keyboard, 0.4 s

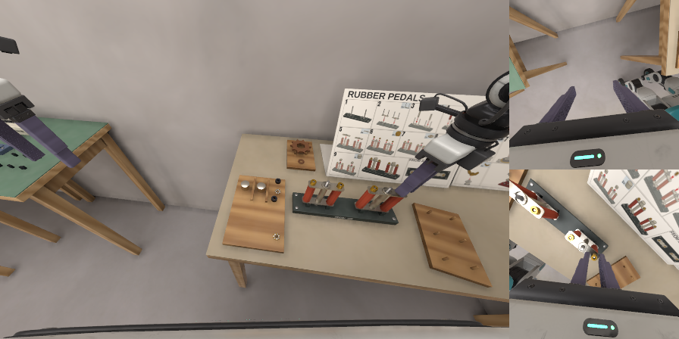R 394 361 256, -1 100 0, 91 1 41, 23. L -459 269 277, 0 100 0, 98 0 -20, 92. Base. Head -1 48. Camera 498, 0 75 67, 100 0 0

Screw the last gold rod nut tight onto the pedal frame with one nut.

R> x23
